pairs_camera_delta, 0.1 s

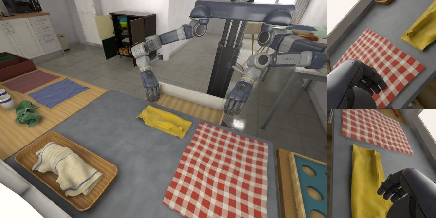R -54 -71 806, -1 77 64, 45 57 -69, 44, tips 15 18 125, 21 76 125, 4 76 126, -12 77 121, -27 79 109. L 317 -1 714, -1 77 64, 68 -47 57, 30, tips 15 -24 125, 21 -69 126, 4 -69 125, -12 -70 122, -27 -72 109. Base. Camera 1364, 1 -77 -64

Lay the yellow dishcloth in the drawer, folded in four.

R: position x=+0 y=+0 z=+0 rotation rx=+0.0 ry=+0.0 rz=+0.0 grip=-1 thumb thumb_x=+0 thumb_y=+0 thumb_z=+0 index index_x=+0 index_y=+0 index_z=+0 middle middle_x=+0 middle_y=+0 middle_z=+0 ring ring_x=+0 ring_y=+0 ring_z=+0 | L: position x=+0 y=+0 z=+0 grip=+1 thumb thumb_x=+0 thumb_y=+0 thumb_z=+0 index index_x=+0 index_y=+0 index_z=+0 middle middle_x=+0 middle_y=-1 middle_z=+0 ring ring_x=+0 ring_y=+0 ring_z=+0 little little_x=+0 little_y=+0 little_z=+0 | base forward=+33 left=+9 turn_left=-0.1
